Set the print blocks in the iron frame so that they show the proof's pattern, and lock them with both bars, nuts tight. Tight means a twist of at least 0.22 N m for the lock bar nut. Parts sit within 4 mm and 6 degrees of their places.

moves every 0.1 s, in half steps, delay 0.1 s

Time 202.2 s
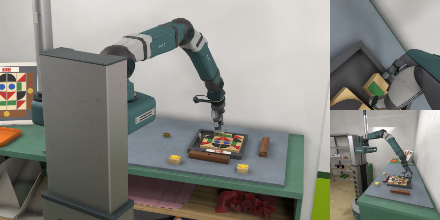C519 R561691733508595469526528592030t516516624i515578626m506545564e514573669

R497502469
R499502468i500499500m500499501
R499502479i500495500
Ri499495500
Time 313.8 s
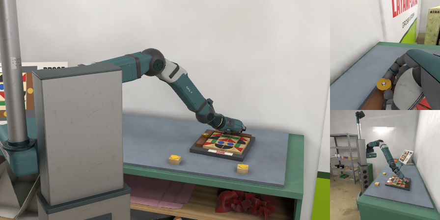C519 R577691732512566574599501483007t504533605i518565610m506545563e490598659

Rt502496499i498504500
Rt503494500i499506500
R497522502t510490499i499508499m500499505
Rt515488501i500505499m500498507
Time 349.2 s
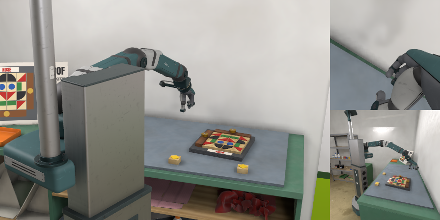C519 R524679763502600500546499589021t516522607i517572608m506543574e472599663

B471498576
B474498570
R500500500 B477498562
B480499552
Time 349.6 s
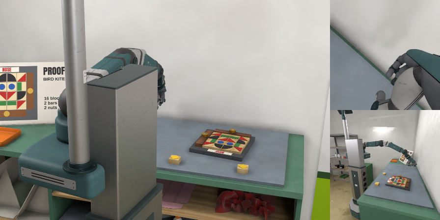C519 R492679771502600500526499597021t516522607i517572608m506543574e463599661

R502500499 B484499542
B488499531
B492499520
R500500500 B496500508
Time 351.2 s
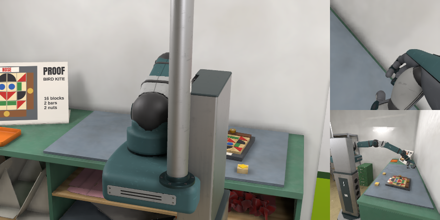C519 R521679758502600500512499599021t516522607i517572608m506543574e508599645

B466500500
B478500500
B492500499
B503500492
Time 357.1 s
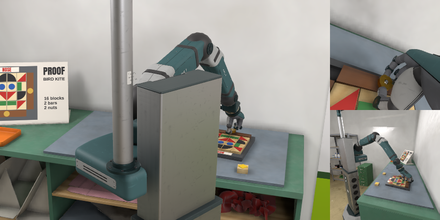C519 R577693731490599510570500572009t517530606i521564608m506544568e529581649

R499500498518528515500
R499500498520528514500
R499500498521528515500t506516493m500501498
R501500497523528514500
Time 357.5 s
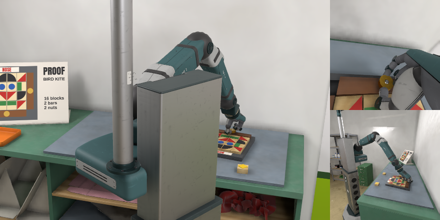C519 R576693731483595525583500556009t514530605i521564608m506544565e530581648

R501500497524526513500
R502500496526526512500
R502500496528524511500
R502500496530524510500t509514494i500480487
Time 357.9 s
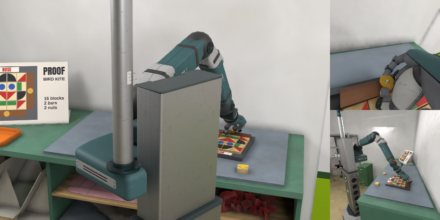C519 R575693732480587544592500540009t513531604i522565609m506545563e530581648

R504500495530522510500
R504502495531520509500
R504502488531520509500
R502504487530516507500
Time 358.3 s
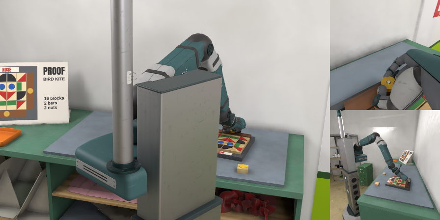C519 R575693734483575564597499526008t519531605i518563609m506545562e530583649

R502504487525514506500t502511496i502486492m500500501
R502506487516508504500t500504498i500495497m500500501
R502506487t499499500i500501500
Rt499497499i501503499
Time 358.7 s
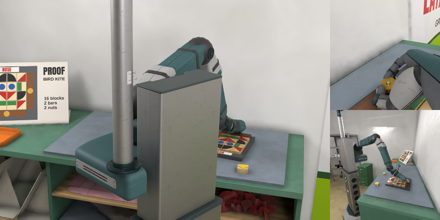C519 R576692734486562577598499518009t521531606i517563610m506546562e531586650

R503506489501502502500t498495499i500504498
Rt497493499i499507497m500499505
Rt497492501i499507498m500498507
Rt498496501i499504499m500499505
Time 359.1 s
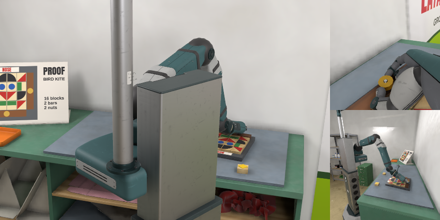C519 R576693733487561578599500517017t519525605i517569608m506545563e531586649

Ri499500500m500499508
R500500500i500498500m500500508
Rm500500508
Rm500501505
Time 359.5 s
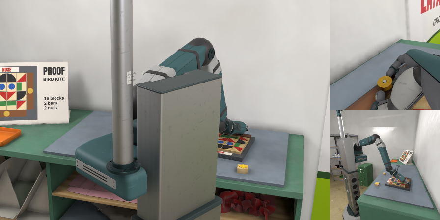C519 R576693733487561578599500517022t517521606i517573607m506543573e531586649

hold
R499496503
R499466503
R497434499497498499500t499495501i499506500
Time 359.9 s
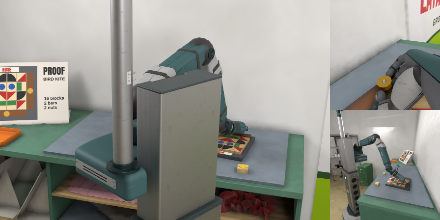C519 R576692732487561578599500517021t517522606i517572607m506543576e531586649

R482414474487490489500t498489510i498515514m499500500
R463416443472482482500t499482517i498527518m500500497
R445432418461474475500t500473514i500527512
R434454404454466472500t500477507
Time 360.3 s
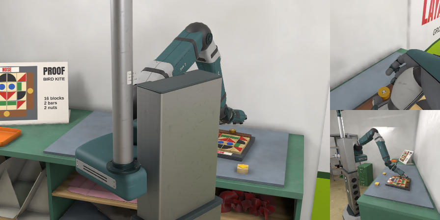C519 R573678727487569571597495523040t516511616i514589622m506544577e527569643

R428466398452462471500t501487501
R428468398453460473500t499496500
R428468398454456474500t499498500
R427470399455454476500
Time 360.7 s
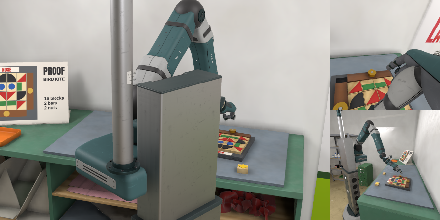C519 R560670705489590543586487549070t516490623i515605624m506544575e519550631

R428472401456454478500
R433474405459454478500
R444478420466458483500
R454482437472466489500
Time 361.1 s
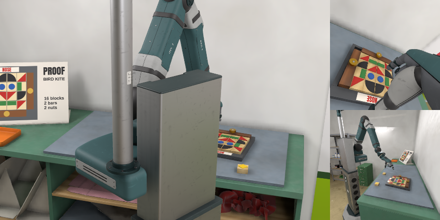C519 R546664683497599512564493576072t515488623i516605624m506544575e509537617

R474490465482480494500
R490496487
hold
hold
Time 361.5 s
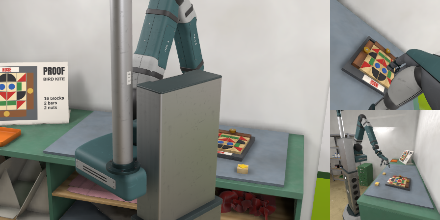C519 R540662674502600499551500586072t515488623i516605624m506544575e504533611

R498500501
hold
hold
hold
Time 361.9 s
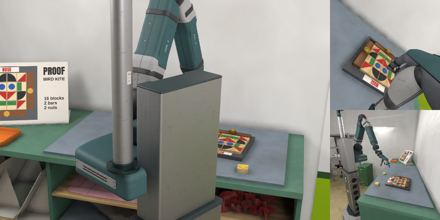C519 R540662674502600499551500586072t515488623i516605624m506544575e504533611

hold
hold
hold
hold
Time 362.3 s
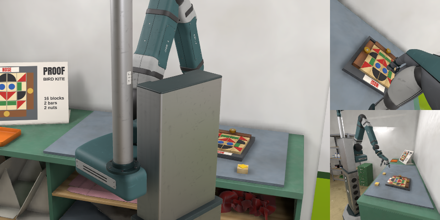C519 R540662674502600499551500586072t515488623i516605624m506544575e504533611

done
